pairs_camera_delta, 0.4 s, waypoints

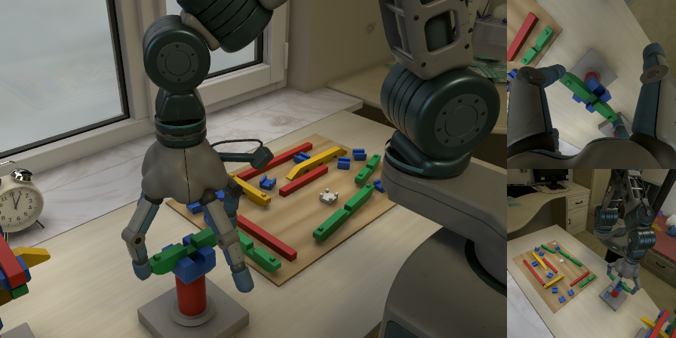R -87 100 646, -1 87 50, -73 34 -60, 122, tips 0 -70 157, 111 0 148, 0 71 157, -111 0 148. Base. Camera 568, 1 -86 -51

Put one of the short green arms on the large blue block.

position x=+0 y=+0 z=+0 rotation rx=+0.0 ry=+0.0 rz=+0.1 grip=+11 thumb thumb_x=+0 thumb_y=-6 thumb_z=+0 index index_x=+0 index_y=+0 index_z=+0 middle middle_x=+0 middle_y=+6 middle_z=+0 ring ring_x=+0 ring_y=+0 ring_z=+0 | base forward=+0 left=+0 turn_left=+0.0
